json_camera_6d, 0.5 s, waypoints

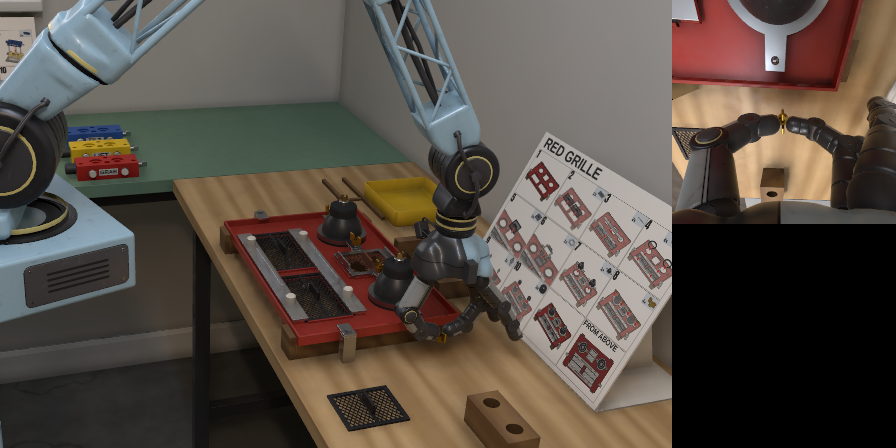R 160 169 1413, -7 91 41, 93 -9 36, 6, tips 0 -17 158, 30 112 167, 0 13 161, -30 112 167. Camera 728, 6 -91 -41
{"arm": {"position": [0.160, 0.169, 1.413], "rotation": [-0.363, -0.402, 0.841, 0.930, -0.092, 0.357], "gripper": 0.006, "thumb": [0.000, -0.017, 0.158], "index": [0.030, 0.112, 0.167], "middle": [0.000, 0.013, 0.161], "ring": [-0.030, 0.112, 0.167]}}

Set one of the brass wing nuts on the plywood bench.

{"arm": {"position": [0.158, 0.199, 1.426], "rotation": [-0.363, -0.399, 0.842, 0.930, -0.096, 0.356], "gripper": 0.000, "thumb": [0.000, -0.014, 0.157], "index": [0.030, 0.111, 0.167], "middle": [0.000, 0.009, 0.159], "ring": [-0.030, 0.111, 0.167]}}
